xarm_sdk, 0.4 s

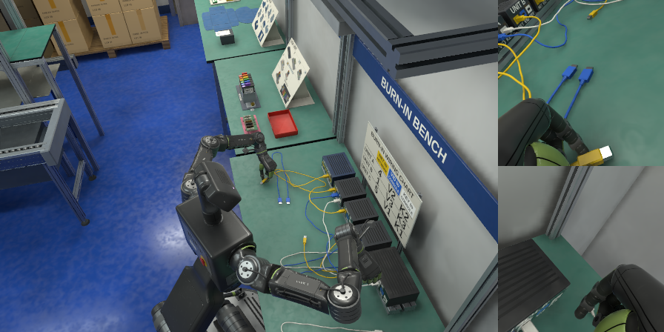R 426 -403 169, 16 0 -99, -1 -100 0, 12, tips 15 28 124, 15 66 126, 6 43 74, -10 40 66, -21 39 60. L 478 357 19, -26 -5 -96, -22 98 1, 1, tips 15 -36 124, 16 -59 125, 6 -44 66, -9 -40 59, -21 -40 53. Base. Camera -264 -811 1498, 35 62 -70, 83 -56 -8
right.set_servo_cartesian([425.8, -403.1, 169.4, -179.7, -9.4, -0.6])
right.set_gripper_position(102)
right.move_thumb(15.0, 27.7, 124.0)
right.move_index(15.3, 65.6, 125.5)
right.move_middle(6.4, 43.1, 74.0)
right.move_ring(-9.7, 40.0, 65.8)
right.move_little(-21.1, 38.9, 59.6)
left.set_servo_cartesian([478.3, 357.2, 19.1, 179.4, -15.3, -167.1])
left.set_gripper_position(4)
left.move_thumb(15.3, -35.9, 123.6)
left.move_index(15.6, -59.2, 124.9)
left.move_middle(6.5, -43.7, 66.2)
left.move_ring(-9.5, -40.3, 58.6)
left.move_little(-21.1, -40.5, 53.1)
base.move(0.0, 0.0, 0.0)

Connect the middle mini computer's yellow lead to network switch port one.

right.set_gripper_position(101)
right.move_thumb(15.1, 27.7, 124.0)
right.move_index(15.4, 65.4, 125.2)
right.move_middle(6.4, 43.4, 74.0)
right.move_ring(-9.7, 40.2, 65.4)
right.move_little(-20.9, 38.8, 59.7)
left.set_servo_cartesian([478.0, 356.6, 47.8, 179.4, -15.6, -185.0])
left.set_gripper_position(0)
left.move_thumb(17.3, -55.3, 116.1)
left.move_index(19.2, -39.2, 116.9)
left.move_middle(6.5, -44.8, 62.9)
left.move_ring(-10.0, -41.7, 56.4)
left.move_little(-21.1, -41.5, 51.4)
